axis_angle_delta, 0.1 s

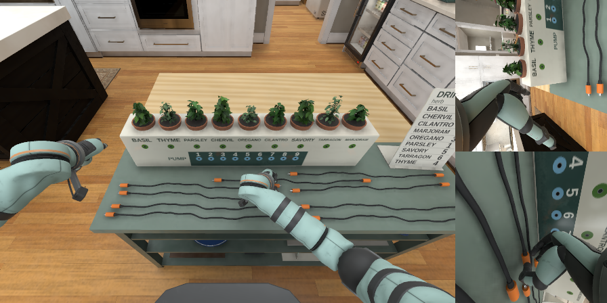R 489 -176 790, -1 -65 -76, 100 -2 0, 8, tips 14 25 90, 15 54 92, 5 36 63. L 459 376 988, 28 58 -77, -90 44 0, 61, tips 13 11 103, 13 -89 104, 5 -36 63. Base. Head 0 45. Camera 116 1 1411, 65 0 -76, 0 -100 0

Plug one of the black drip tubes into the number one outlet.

right position: 0.2 0.0 0.0; rotation: 0.99 -0.02 0.13 0.1; thumb: 0.0 0.1 -0.1; index: 0.0 0.0 0.0; middle: 0.0 0.0 0.0
left position: 0.0 0.0 0.0; thumb: 0.0 0.0 0.0; index: -0.1 0.0 0.0; middle: 0.0 0.0 0.0
base: 0.0 0.0 0.0
